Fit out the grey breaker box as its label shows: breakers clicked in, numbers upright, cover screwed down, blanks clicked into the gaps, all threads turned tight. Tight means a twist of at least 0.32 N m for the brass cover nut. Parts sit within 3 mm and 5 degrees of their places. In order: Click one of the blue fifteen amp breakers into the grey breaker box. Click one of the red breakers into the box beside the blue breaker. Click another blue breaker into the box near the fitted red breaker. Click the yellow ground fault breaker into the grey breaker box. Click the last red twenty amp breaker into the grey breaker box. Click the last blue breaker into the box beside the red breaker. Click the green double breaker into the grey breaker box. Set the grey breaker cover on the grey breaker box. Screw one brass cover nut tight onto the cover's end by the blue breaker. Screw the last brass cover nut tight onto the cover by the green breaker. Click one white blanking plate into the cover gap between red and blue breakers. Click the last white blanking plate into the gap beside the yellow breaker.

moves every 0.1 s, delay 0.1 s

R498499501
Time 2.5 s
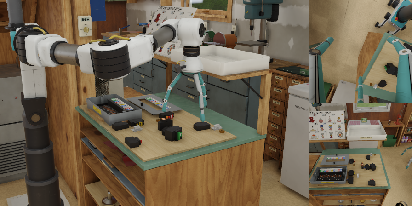C517 R535609571500600500466500594175t500404700i583548700m417548700e472548505

R498500501e499506500
R498505501e500516500
R499513501e500528500
R498522501e501539501
R499529501e501548501
R499536501e501553502
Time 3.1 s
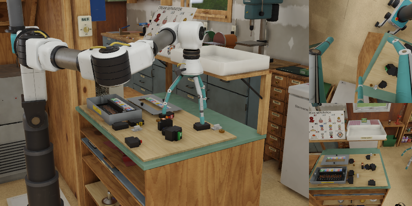C517 R535613571500600500466500594175t500404700i583548700m417548700e472558505

R499537501e501550501
R499535501e501546501
R499533500e501543501
R498530501e501542501
R498529501e501540501
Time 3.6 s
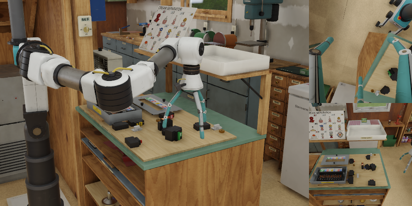C517 R535627571500600500466500594175t500404700i583548700m417548700e473576506

R498526500e501537500
R499528500e501538500
R499529500e502539501
R499529501e502540501
R498526501e502540501
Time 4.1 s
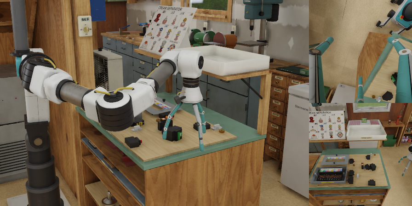C517 R535639570500600500466500594175t500404700i583548700m417548700e474590506

R498522501e503538502
R498514501e503533502
Re502523502
hold
hold
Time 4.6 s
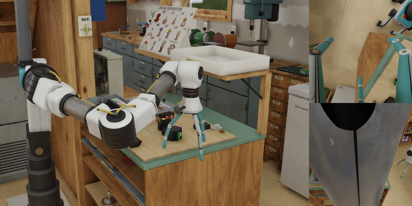C517 R535646571500600500466500594175t500404700i583548700m417548700e474601507

hold
hold
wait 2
R500499502500499499500
R502498503499497498500
R504498505499495496500e500497499
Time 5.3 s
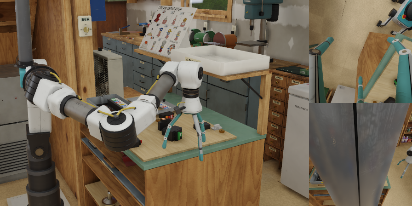C517 R535646571500600500466500594175t500404700i583548700m417548700e475602507

R506497507499492494500e500493498
R509496509499490492500e500492498
R511494510498487490500e501491499
R513493513497485489500e501490499
R515492515497482488500e501488499
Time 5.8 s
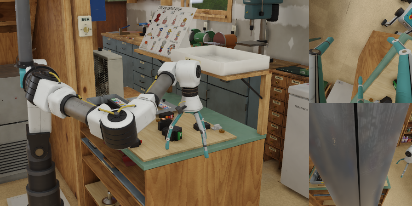C517 R539645573508600499456504590175t500404700i583548700m417548700e475600508

R516491516496480486500e501487499
R518490518495477485500e500484497
R518489520494474483500e499483496
R518487522493471482500e499482497
R517485524491468481500e498481496
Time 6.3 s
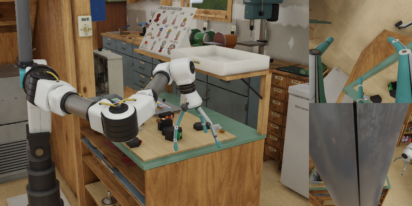C517 R547641580528596499434520572175t500404700i583548700m417548700e476593508

R516484526490466480500e496479494
R514483528488464479500e497478496
R511482531487461479500e495478494
R507482533485459478500e494478494
R503482535484457478500e492478492
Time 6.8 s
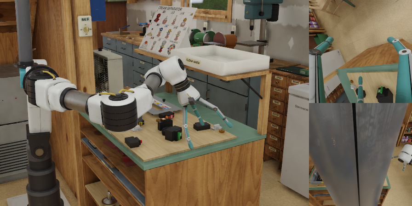C517 R555636589550587503419545537175t500404700i583548700m417548700e476586507

R498482539484454476500e489478489
R494484545487453475500e486482486
R491486548495456476500e483491483
R489488549506462479500e480502480
R489488545516469485500
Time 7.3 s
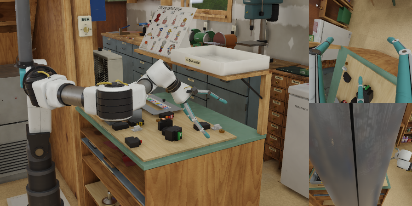C517 R556628606567570524433571480175t500404700i583548700m417548700e473578504

R488487538524475490500
R488484531529479494500
R486481522531481497500
R482480513532482499500
R478479505530482500500
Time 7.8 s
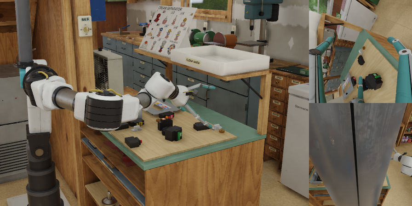C517 R551622623561548563451585483175t500404700i583548700m417548700e465584496

R472480498528481501500
R466480492526480502500
R459479489523478501500e470509482
R452478488519475498500e472506484
R443476490515471494500e478503488
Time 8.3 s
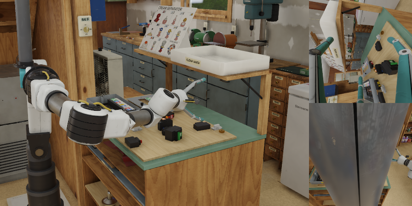C517 R538612623539518590451587504175t500404700i583548700m417548700e452590487

R434474496510467487500e484502492
R425472503505462477500
R415471511501457465500
R408474517499452451500
R406480519497448440500
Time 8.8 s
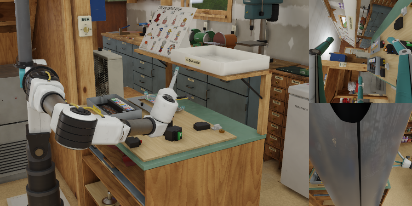C517 R510601623497505600474596495175t500404700i583548700m417548700e450590485

R411491518497445432500e540496525
R423501513497445428500e546490531
R440511506496446429500e547483535
R458517499495448432500e544479535
R476519492494450437500e539474535
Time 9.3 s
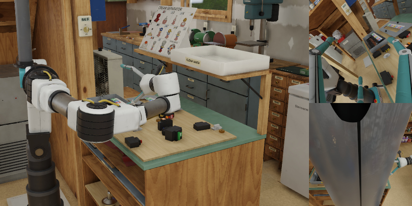C517 R478600626450530582554584502175t500404700i583548700m417548700e463589494

R491519487492453442500e535470534
R504515484490456447500
R515511483488460452500
R522505482486463457500
R527499482485467462500e517468528
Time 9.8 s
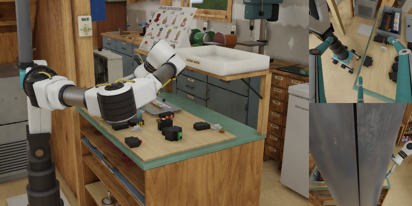C517 R475611618455579541585524548175t500404700i583548700m417548700e478576510

R529493483485472466500
R529489485485476471500
R527486486486480475500
R525485488487483479500
R521484490488486482500
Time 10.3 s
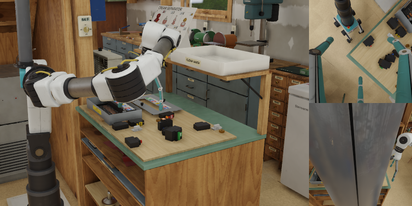C517 R488610610483598513568502573175t500404700i583548700m417548700e482565519

R517485492490489485500
R512487494492492489500
R508490497494495492500
R504494498
hold
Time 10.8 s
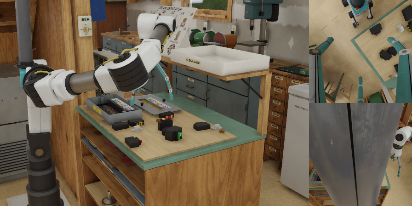C517 R496606606499600501558500581175t500404700i583548700m417548700e483560523

hold
R499498501500499500500
hold
hold
R498499501
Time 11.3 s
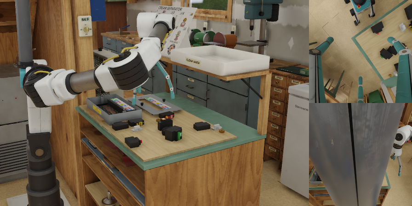C517 R496605606500600500557500582175t500404700i583548700m417548700e483560523

B500503501
B501512504
B502525507
B503538511
B504549514
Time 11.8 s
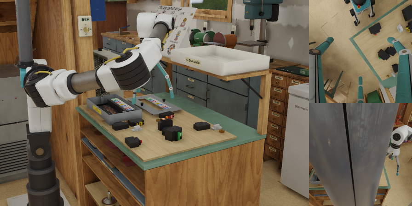C517 R495606615499600501556500583175t500404700i583548700m417548700e483559534

B505557517
B505563519
B505567520
B504568521
B505567521
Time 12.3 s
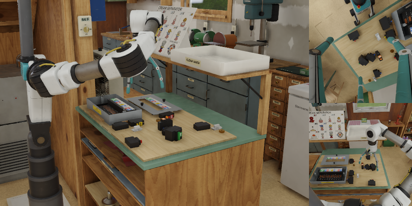C517 R485605652500600500550500586175t500404700i583548700m417548700e480559565

B504564520
B504559518
B504551515
B504540512
B502529509
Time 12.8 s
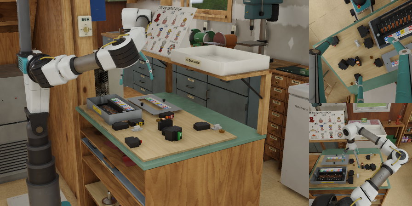C517 R474605688500600500545500589175t500404700i583548700m417548700e473560600

B501516506
hold
hold
hold
hold
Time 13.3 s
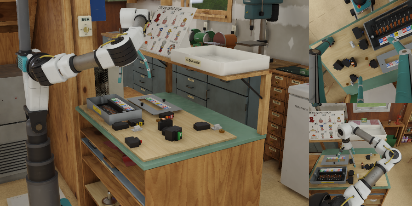C517 R472606693500600500544500590175t500404700i583548700m417548700e471560608

hold
hold
hold
hold
hold
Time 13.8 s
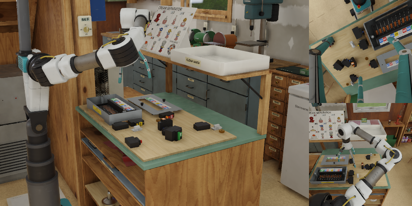C517 R472606694500600500544500590175t500404700i583548700m417548700e471560610

hold
R506503498501512499500t500502500i498499500m502499500
R515508497501524497500t500508500i493496500m507496500
R526514494503541496500t500512500i490494500m510494500
R535518492504552494500t500511500i490494500m510494500
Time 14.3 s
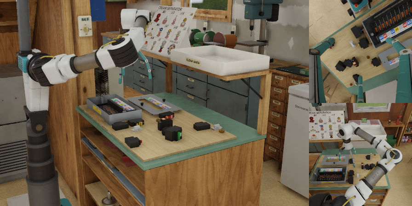C517 R475607693502600501560498580162t500413700i576544700m424544700e471561608

R540521490506561494500t500511500i490495500m510495500e493509479
R543522489507564494500t500511500i490495500m510495500e493509480
R543523489509566494500t500511500i491495500m509495500e493510481
R544523489510566495500t500511500i491494500m509494500e494511483
R544524489511567495500t500511500i491494500m509494500e494511483
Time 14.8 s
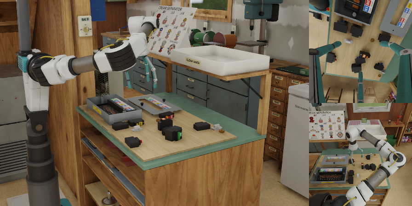C517 R493616690511599505599488510125t500432700i560535700m440535700e469564602

R544523489513567496500t500511500i490494500m510494500
R544524489514567496500t500511500i490494500m510494500
R544523489516566496500t500511500i490494500m510494500
R544523490517565497500t500501500i499499500m502499500
R544523490519565498500t500513498i484491498m516491498
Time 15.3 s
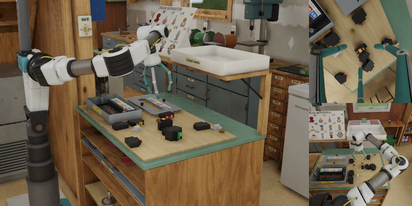C517 R511626686521597509569491428092t500448700i546526700m454526700e468569597

R544523490520565498500t500502500i498499500m502499500e496513489
R544524489521565499500t500504500i495498500m505498500e496511490
R544523489523564499500t500498501i503502501m496502501
R544523489524564500500
R544523489525563500500
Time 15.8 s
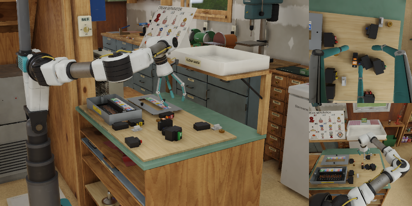C517 R527634683530595513500513401081t500453700i540523700m460523700e467572595

R544523489526562501500
R543523490527561501500
R543523491527557501500
R545525498524548501500e506511508
R547526505519537501500
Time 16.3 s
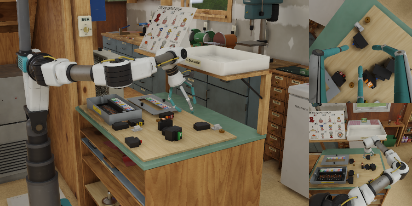C517 R545643680540590517431541440082t500452700i541524700m459523700e467578594

R543524511512523500500
R535519514
R522512510
hold
hold
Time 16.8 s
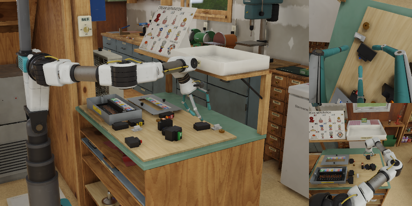C517 R560651684543589518418547466082t500452700i541524700m459523700e471581601

hold
hold
R498499501
hold
R497498501
R496497502
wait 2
